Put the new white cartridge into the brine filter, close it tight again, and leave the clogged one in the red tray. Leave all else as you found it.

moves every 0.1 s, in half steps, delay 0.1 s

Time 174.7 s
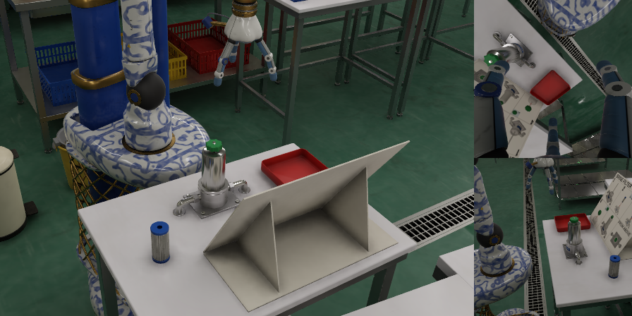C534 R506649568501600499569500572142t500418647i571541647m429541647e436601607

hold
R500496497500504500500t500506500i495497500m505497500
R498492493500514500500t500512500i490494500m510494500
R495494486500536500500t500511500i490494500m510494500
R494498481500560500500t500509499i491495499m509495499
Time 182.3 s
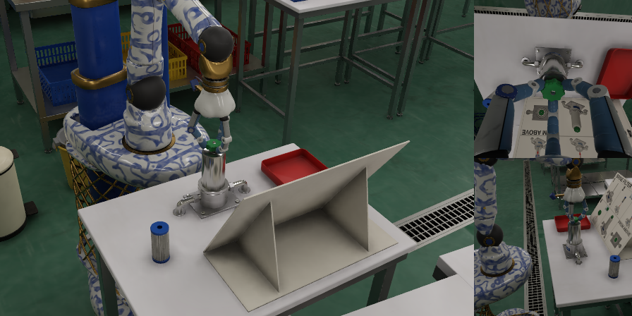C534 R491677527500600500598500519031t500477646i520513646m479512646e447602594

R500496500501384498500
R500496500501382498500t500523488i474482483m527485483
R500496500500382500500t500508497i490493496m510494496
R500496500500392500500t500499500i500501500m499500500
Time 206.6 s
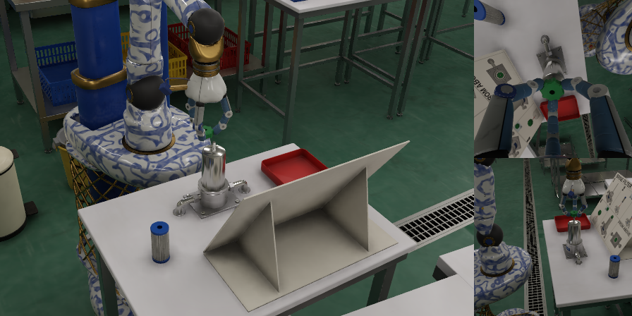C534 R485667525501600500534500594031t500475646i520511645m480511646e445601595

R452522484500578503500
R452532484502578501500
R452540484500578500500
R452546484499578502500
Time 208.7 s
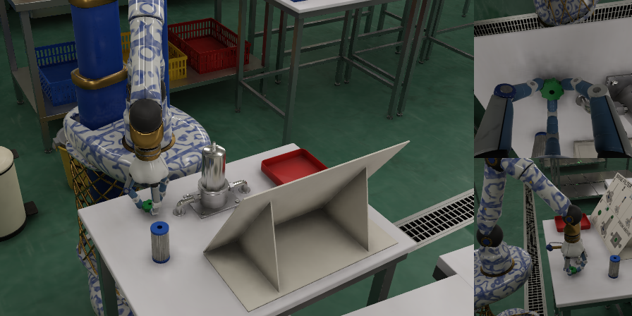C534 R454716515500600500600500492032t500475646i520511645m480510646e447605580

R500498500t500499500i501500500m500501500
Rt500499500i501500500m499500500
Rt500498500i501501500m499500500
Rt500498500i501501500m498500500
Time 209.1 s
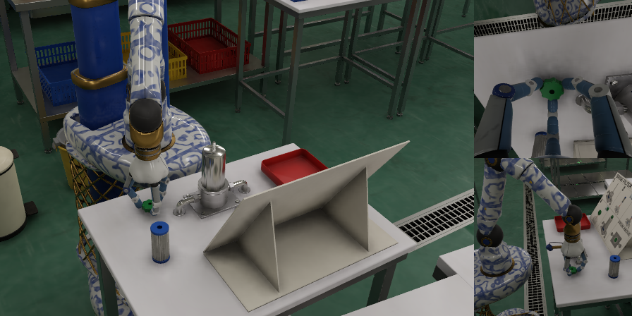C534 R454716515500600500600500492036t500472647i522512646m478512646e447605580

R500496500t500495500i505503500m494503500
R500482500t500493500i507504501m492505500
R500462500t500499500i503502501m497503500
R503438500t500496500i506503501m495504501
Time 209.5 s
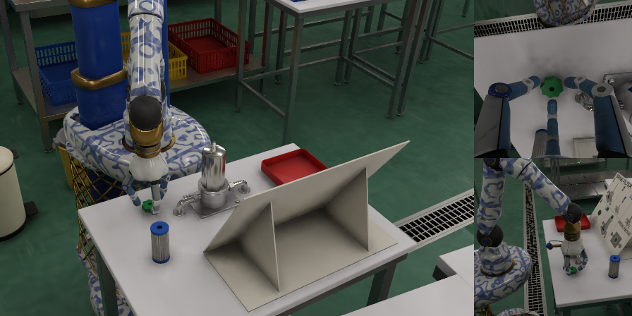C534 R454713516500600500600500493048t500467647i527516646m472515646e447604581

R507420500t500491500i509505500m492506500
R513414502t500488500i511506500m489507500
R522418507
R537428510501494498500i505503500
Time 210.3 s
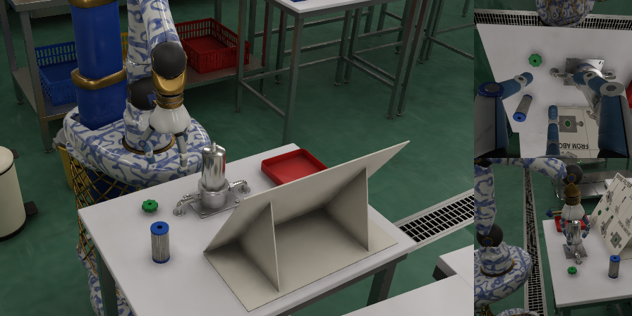C534 R469683520500600499599501512074t500455647i539522646m461522646e443601594

R589466528501434498500
R575474523501434498500
R558486518501436498500
R536506512501436498500
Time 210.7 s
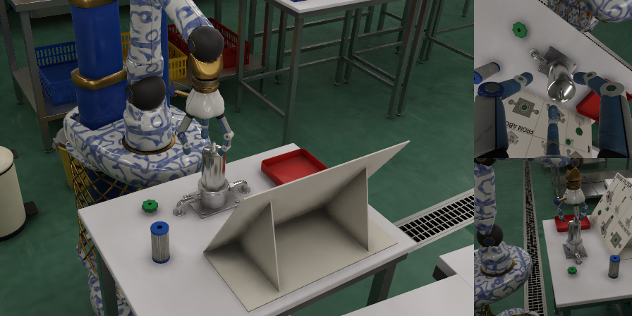C534 R487676526500600500581500559074t500455647i539522646m461522646e446601595

R520528507501436498500t500502500i498499500m502499500
R509552502501440498500t500505499i494497499m506497499
R502564501500446500500t500502500i498499500m502499500
R497552500498466499500t500505499i495497499m505497499
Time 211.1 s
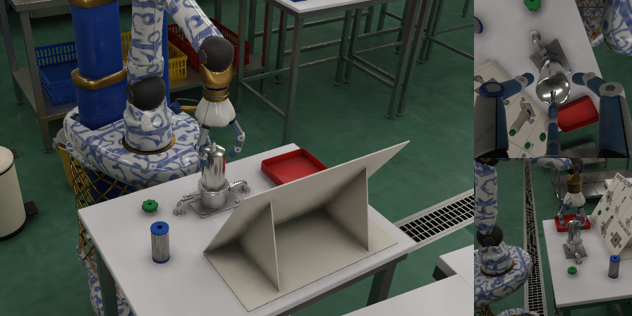C534 R491686527499600500540500592066t500459646i535521646m465521646e448602592

R497534500498488499500t500514497i484491496m516491496
R500516500t500503500i496497500m504497500
Rt500496501i504502501m496502501
R500502500t500494502i506504502m494503502
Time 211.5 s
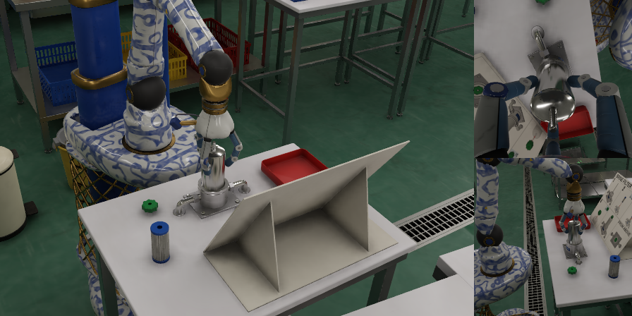C534 R491691527500600500535500594057t500463646i532518646m469518646e449602591

Rt500496501i505503501m495503501
Rt500499500i502501500m498501500
R500498500
Ri499500500m501500500
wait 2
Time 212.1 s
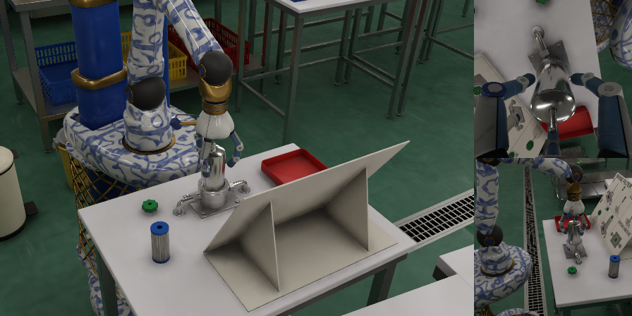C534 R491691527500600500535500594065t500459647i535521647m465521647e449602591

R500500500t500502500i498499500m502499500
R500502500t500505500i496497500m504497500
Ri496497500m504497500
Rt500505500i496497500m504497500
Rt500505500i496498500m504497500
Rt500500501i496498500m504498500
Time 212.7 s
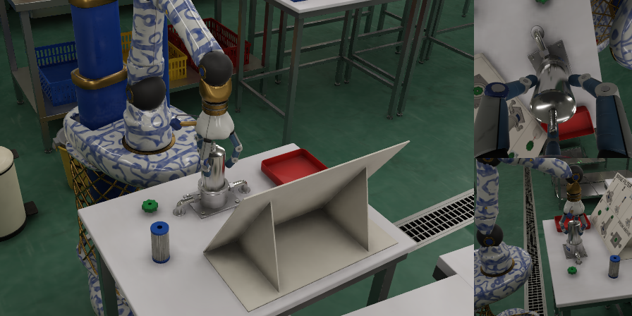C534 R491691527500600500535500594056t500464647i531518647m469518647e449602591

Rt500511497i485492495m514492495
R500496500t500523491i472484486m528484486
R500484500t500532485i463479478m537479478
R500466500t500529487i465480480m535480480
R500448500500504500500i466480480
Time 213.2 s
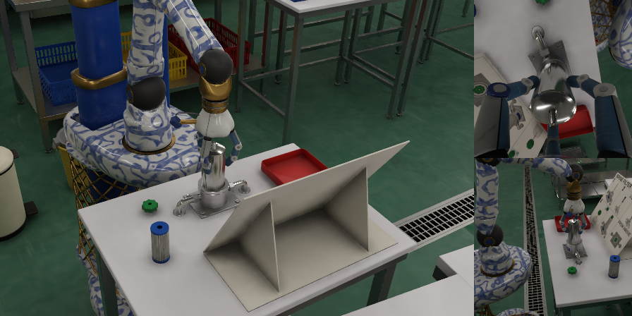C534 R491688527500600500535500594051t500467646i529517646m471517646e448602592

R500432500500508500500
R500414500500510500500
R501400498500512500500
R504398498500514500500
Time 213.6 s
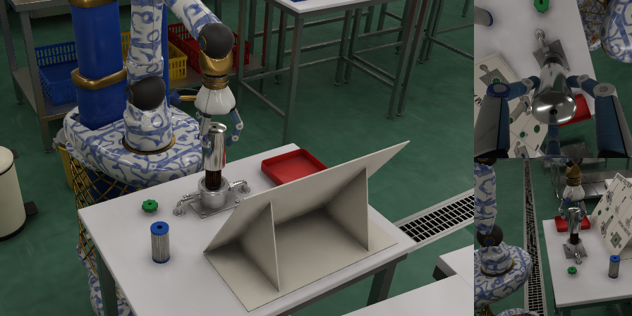C534 R491669527500600499542501591051t500467646i529517646m471518646e446601595

R510402497502514501500
R524426498503512500500
R540456497501512498500
R554496495500514500500
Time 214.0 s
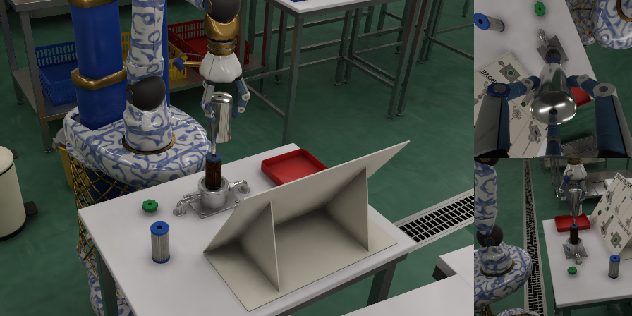C534 R495654527500600500550500586051t500467646i529517646m471517646e448602593

R564532495500514500500m534478480
R567560497500512500500
R564578498500512500500
R558588498500512500500
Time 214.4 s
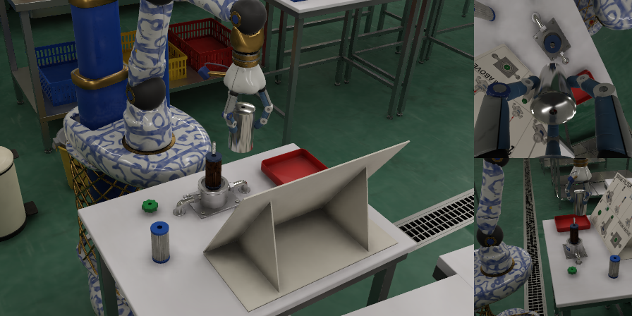C534 R509663526500600500559500581051t500467646i529517646m471517646e454604587

R554594498498512499500
R547596497498514499500e528516469
R542596497500514497500
R536590495500512497500
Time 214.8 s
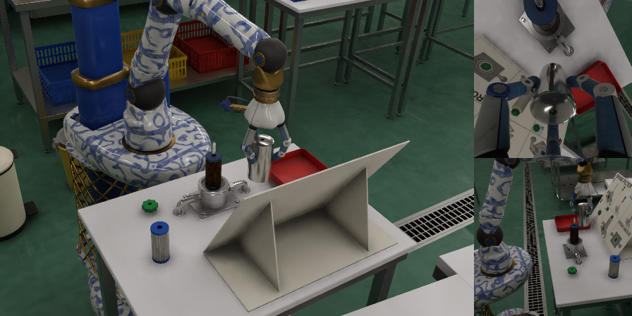C534 R522687525500600500568500574051t500467646i528517646m471517646e464608579

R531580495498510499500
R521562495500508500500
R511544496500506500500
R502530497
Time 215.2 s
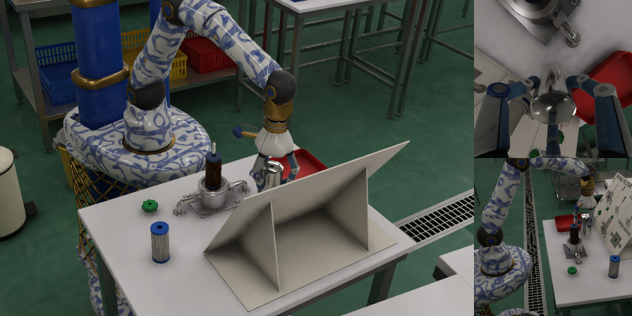C534 R527701524499600500572500569051t500467646i528517646m471517646e469612574

R500520500i466479480m535479479
R497508500
hold
R500502500
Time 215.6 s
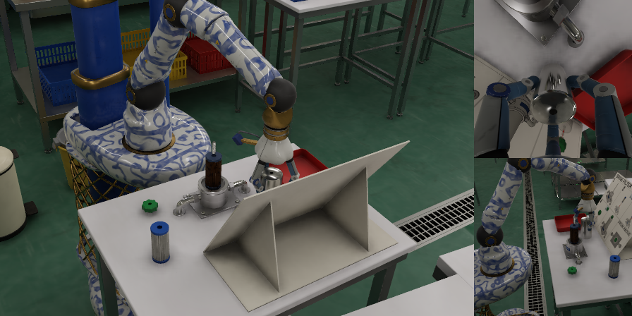C534 R527704524500600500572500569050t500467646i529517646m471517646e470613573

Rt500529487i465479479
Rt500522491i472484486m528483486
Rt500508498i490494497m510494497
R500500500t500499500i500500501m500500501
Rt500499500i501501500m499501500
Rt500499500i501501500m499501500
Rt500498500i501501500m499501500
R500498500t500495500i505503500m496502500
R500482500t500491500i508504500m492504500
R500462500498496499500t500493500i506503500m494503500
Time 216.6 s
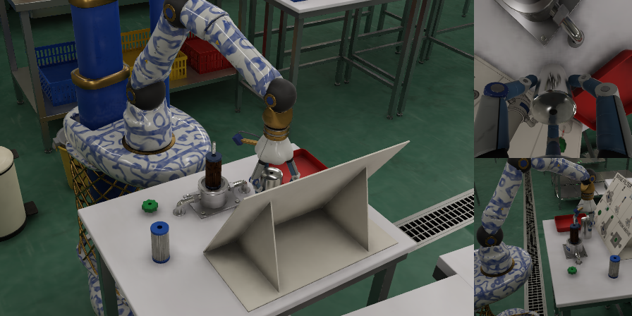C534 R527703524500600500572500569061t500461646i533519647m467520647e470612574

R500444500498490499500
R497432500500488500500t500503500i497498500m503498500
R489430502502486501500t500505500i496498500
R474432501502484501500i496498500m504497500
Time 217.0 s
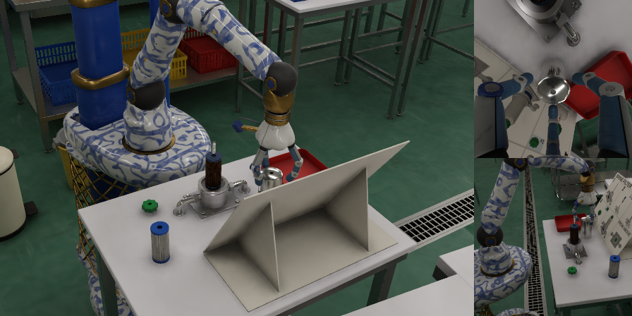C534 R526692524500600499568500573070t500457646i537521647m463522646e467610576

R450438503500482500500t500504500i496498500m504497500
R431444506500482500500t500504500i496498500m504498500
R414454508502484501500i495497499m505497499
R407470508502484501500t500513496i483490494m517491494
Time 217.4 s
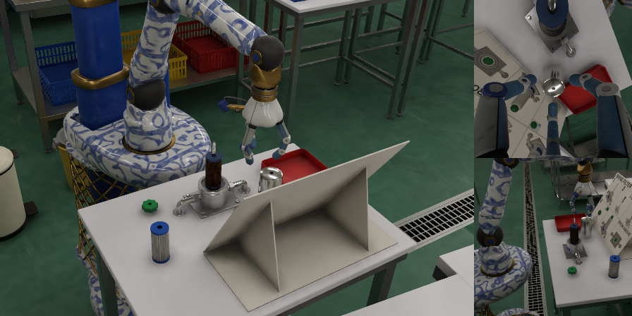C534 R516678525500600499558500582059t500462646i532519647m468518647e459606582

R408490506502482501500t500503500i496498499m504498499
R417508508502482501500t500499501i503502501m497502501
R438528506502484501500
R462544504502484501500
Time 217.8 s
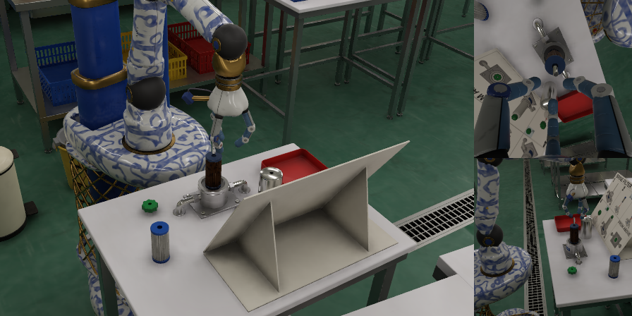C534 R495676527501600500545500589047t500467646i527516646m473516645e448602592

R482556501499486502500
R494562501499488502500t500502500i498499500m501499500
R499550502500492500500t500506498i493495498m507496498
R500534500t500502500i499499500m501499500
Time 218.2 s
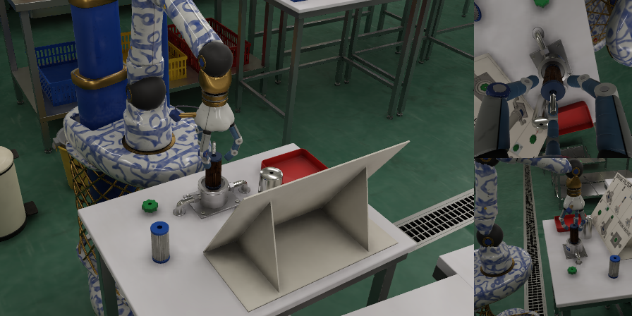C534 R491689527500600500536500593051t500467646i529517646m471517646e448602591

R500518500t500506498i493496498m507496498
Rt500499501i502501501m498501501
hold
hold
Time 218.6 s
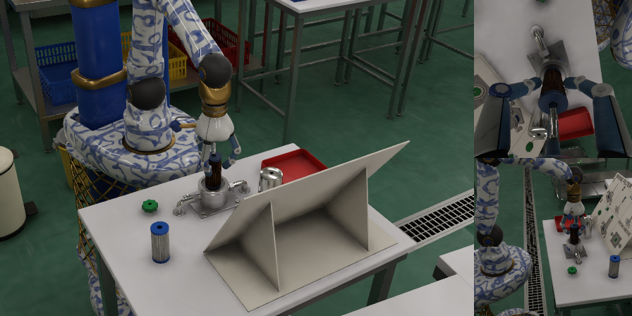C534 R491692527500600500535500594041t500471645i524514645m476514645e449602590

hold
R500500500t500502500i498499500m501499500
Rt500505500i496498500m506496500
Rm508496500
R500500500t500505500i496498500m503498500
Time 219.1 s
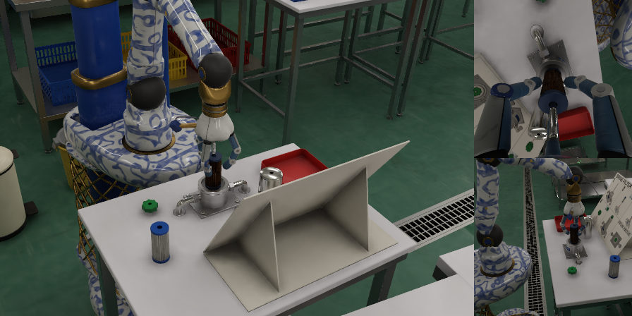C534 R491692527500600500535500594041t500472646i525514646m475514646e449602590

Rt500505500i496498500m504498500
R500498500t500501500i499500500m501500500
R500482500t500511496i486492494m515491494
R500462500t500522489i473484484m528484483
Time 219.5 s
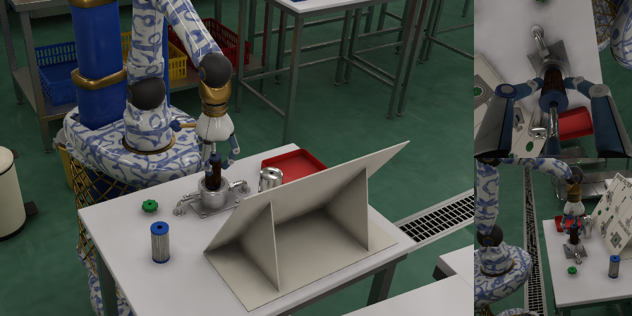C534 R491692527500600500535500594037t500474647i523514647m478513647e449602590

R500438500t500528485i467480477m534480476
R500418500t500526486i469482479m532482478
R500404500t500525487i470482480m531482479
R500400500
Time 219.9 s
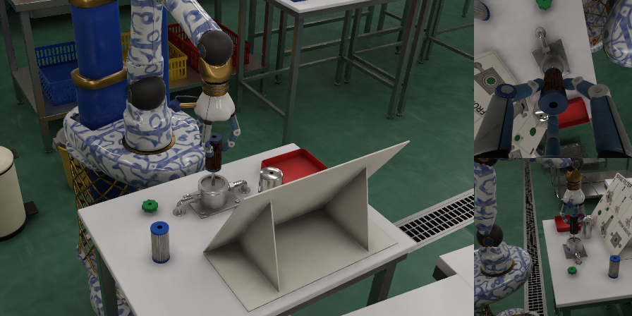C534 R491674527501600499535500594032t500476646i521513645m480512646e446601594

R501412498t500525486i469481479m532481477
R503428500
R514454505
R529480511t500526486i468481478m533481476
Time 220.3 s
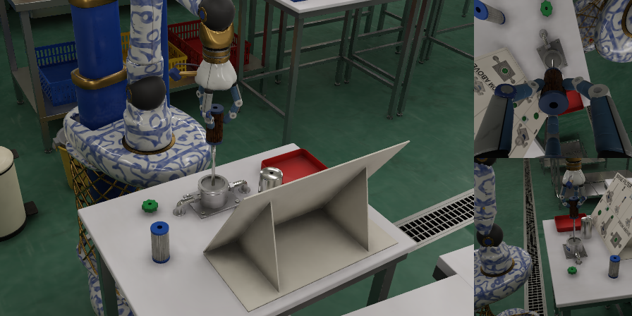C534 R492658528501600499535500594032t500476645i521513645m480512646e446601595

R549506521t500527485i467480476m534481475
R566526529
R575540533
R580546537
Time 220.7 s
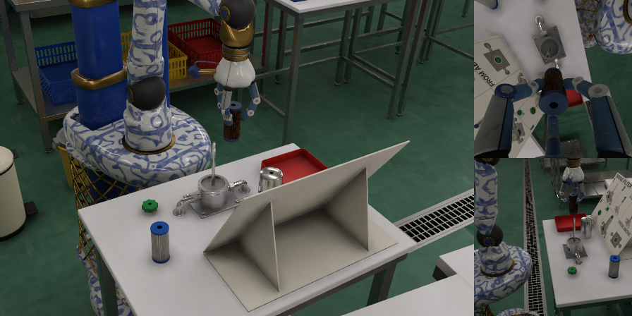C534 R506662534500600500535500594032t500477645i521513645m480512646e450602592

R583550539
R584552538
R583552536
R583552536
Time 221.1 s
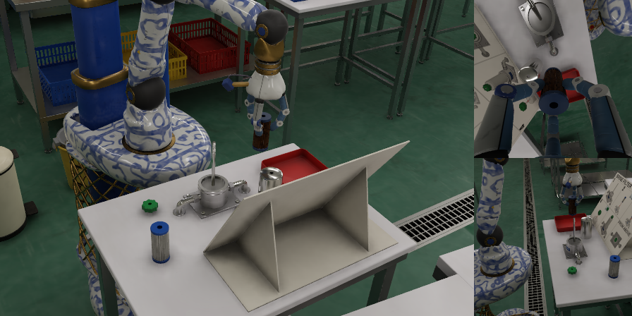C534 R522673541500600500535500594032t500477645i521513645m480512646e456604589

R581552538
R581552538
R577550534
R569548531
